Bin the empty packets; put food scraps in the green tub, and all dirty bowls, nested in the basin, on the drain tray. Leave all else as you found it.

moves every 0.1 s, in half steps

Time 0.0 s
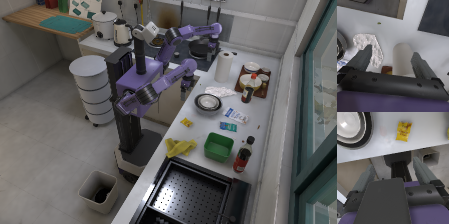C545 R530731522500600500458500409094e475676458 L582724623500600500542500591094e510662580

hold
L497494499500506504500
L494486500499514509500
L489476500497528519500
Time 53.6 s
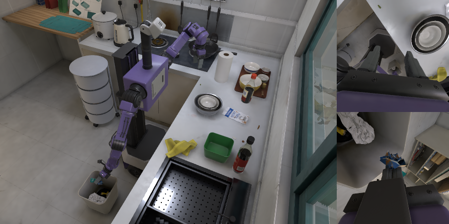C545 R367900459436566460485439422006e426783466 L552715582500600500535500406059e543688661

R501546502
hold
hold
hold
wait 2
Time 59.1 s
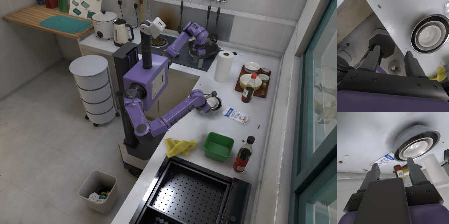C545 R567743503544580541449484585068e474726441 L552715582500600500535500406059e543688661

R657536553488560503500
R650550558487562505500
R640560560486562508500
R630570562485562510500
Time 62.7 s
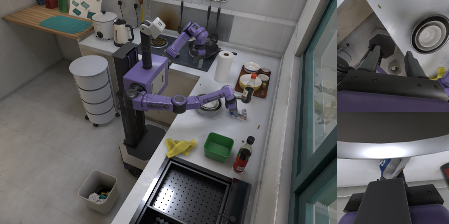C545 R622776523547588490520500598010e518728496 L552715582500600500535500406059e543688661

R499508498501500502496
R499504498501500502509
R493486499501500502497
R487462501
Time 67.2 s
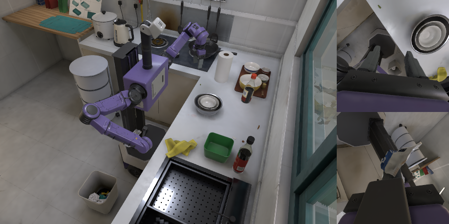C545 R448789479464564568408465483003e400708456 L552715582500600500535500406059e543688661

R373630478486450503500e522500480
R374632475484448504500
R378634476484448502500
R380636475484446502500
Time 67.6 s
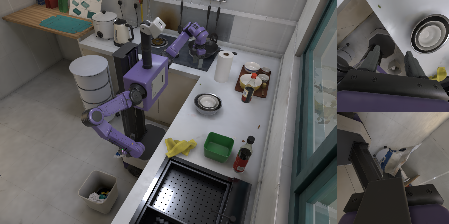C545 R425813474444568548418461458002e404710451 L552715582500600500535500406059e543688661

R384638475483446500500
R386638474483446500500
R390638473483448500500
R393640474483448500500
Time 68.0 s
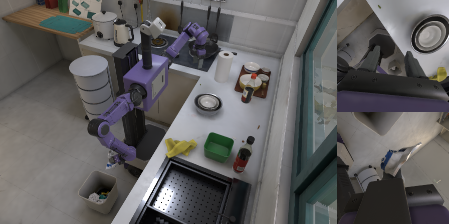C545 R404839470432570520436455438002e411723444 L552715582500600500535500406059e543688661

R395642473483446500500
R397642474483446500500
R400642476483448500500e549646515
R404640476485448500500e539652538
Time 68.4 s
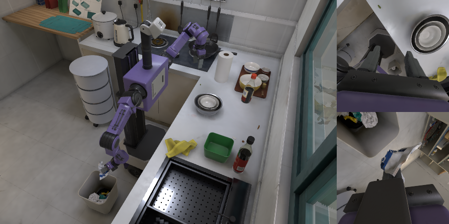C545 R383868464429569486462446425002e422747442 L552715582500600500535500406059e543688661

R408640479485452500500e528656564
R416636480487454499500e520650587
R438626486489466500500e512632599
R460610492494478500500e504610602
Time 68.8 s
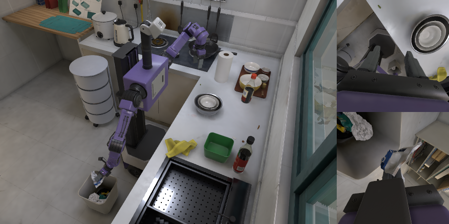C545 R369892460436567463482440422002e426774456 L552715582500600500535500406059e543688661

R481592497497488499500
R492574501
R499546503499498498500
hold
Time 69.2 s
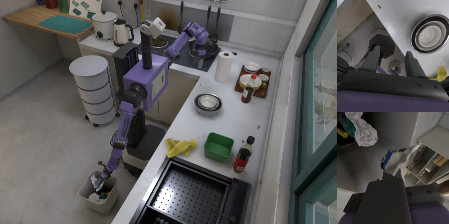C545 R367904460437567460485439422002e426787472 L552715582500600500535500406059e543688661

hold
hold
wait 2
R500500500500500500540
R500500500500500500540
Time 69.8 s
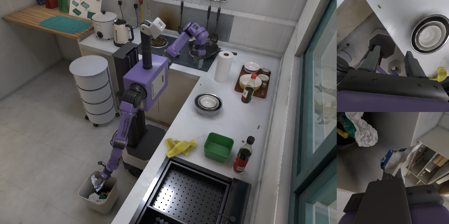C545 R367904460437567460485439422017e426788472 L552715582500600500535500406059e543688661

R500500500500500500540
R500500500500500500517
hold
hold
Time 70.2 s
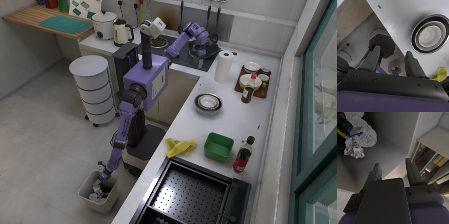C545 R367904460437567460485439422059e426788472 L552715582500600500535500406059e543688661

hold
hold
hold
hold
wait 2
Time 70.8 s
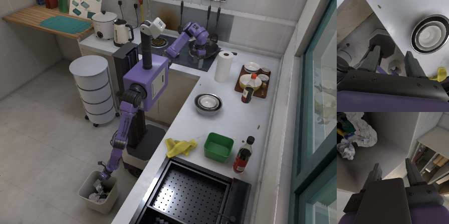C545 R367904460437567460485439422059e426788472 L552715582500600500535500406059e543688661

R500474500
R501446502
R505412502498500505500
R513394506496500512500e504430419
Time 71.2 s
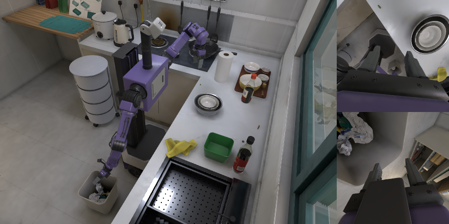C545 R368894460436566460486439422059e426781463 L552715582500600500535500406059e543688661

R527376509494502522500e508426423
R542364507492504529500e513424430
R557362503490506530500e515422436
R568362497491510527500e507416443
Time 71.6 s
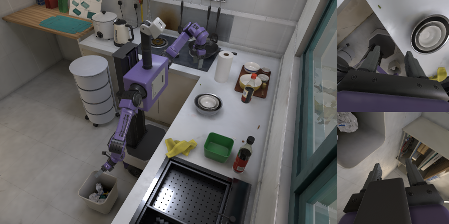C545 R376869461426553459494434426059e428767449 L552715582500600500535500406059e543688661

R574366492491514521500e495406450
R577370488493518514500
R580376485494522507500
R584380484496526501500
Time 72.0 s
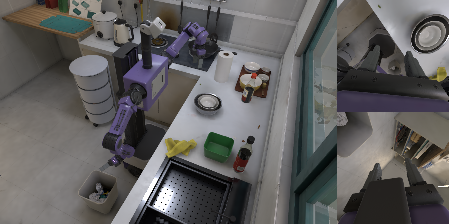C545 R391846459418546467490430429059e425748441 L552715582500600500535500406059e543688661

R588382484498532494500
R589384486497536488500
R592388487499540481500
R596390487499542477500e427418544
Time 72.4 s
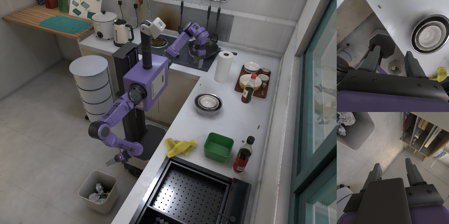C545 R408825457417554486467432434059e411728444 L552715582500600500535500406059e543688661

R599392488500546472500e431428549
R601394490500548468500
R603398493500550463500
R604404495500550461500
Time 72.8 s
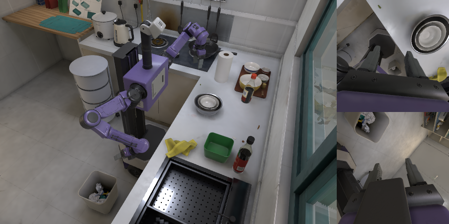C545 R424808456428569507439441447059e399717454 L552715582500600500535500406059e543688661

R603406498499550460500
R606408501501548459500
R612406505499546455500
R617404507497544456500
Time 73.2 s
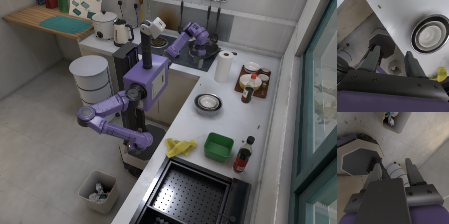C545 R446788456457587526411464473059e391719461 L552715582500600500535500406059e543688661

R618402511495540455500
R620402514494534457500
R620402521491522461500
R620402525487510467500
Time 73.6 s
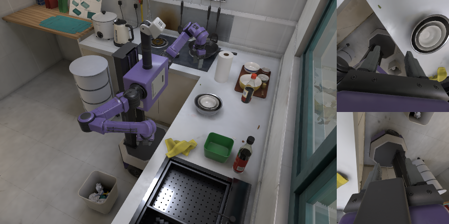C545 R468771459486595526401488492059e392727459 L552715582500600500535500406059e543688661

R617402529482494471500
R615402529478482477500
R610402527474472483500
R603404526473466487500
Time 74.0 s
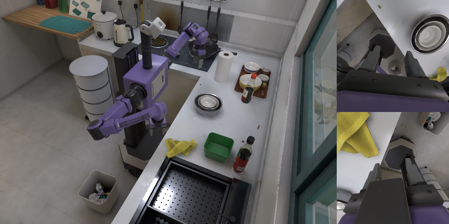C545 R488753464497599511402499481059e409727445 L552715582500600500535500406059e543688661

R584420520477466490500
R562438516482472492500
R535464507490482496500
hold
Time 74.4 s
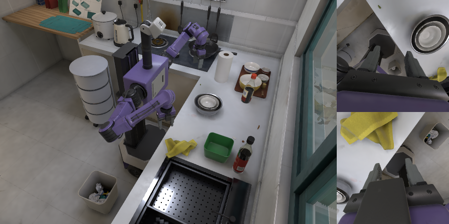C545 R498743466500600500406500466059e427722438 L552715582500600500535500406059e543688661

hold
hold
hold
hold
B500500495
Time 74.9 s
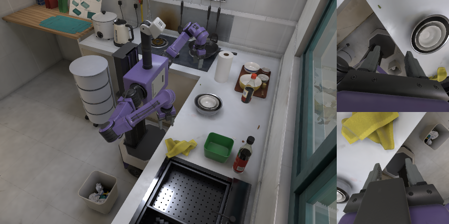C545 R499742466500600500406500465059e428722438 L552715582500600500535500406059e543688661

B500500485
B500500473
B500500462
R497500499 L499500498 B500500452
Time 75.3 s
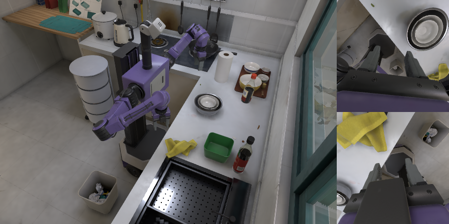C545 R490742463500600500404500473059e419722440 L553715574500600500527500404059e549688655

L499500498 B500500444
B500500436
B500500430
L499500498 B500500424
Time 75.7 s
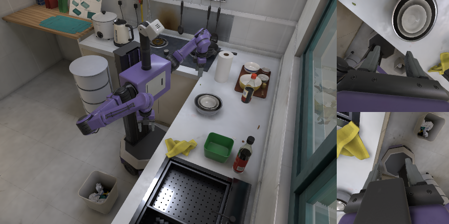C545 R468742459500600500400500492059e396722449 L551715555500600500508500400059e563688637

B500500421
R498500501500502500500 B500500418
B500500417
B500500418
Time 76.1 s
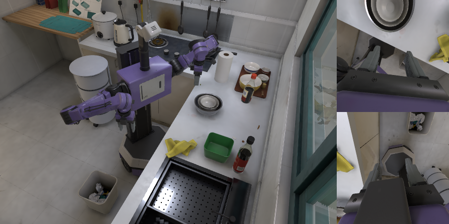C545 R445743459500600500401500514059e369722467 L546715536500600500487500401059e575688610

B500500421
B500500424
B500500429
B500500436
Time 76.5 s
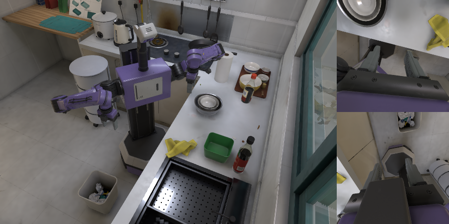C545 R420743464500600500406500535059e348722489 L536715517500600500466500406059e581688582

B500500445
B500500454
R502498499 B500500463
L503500501 B500500474
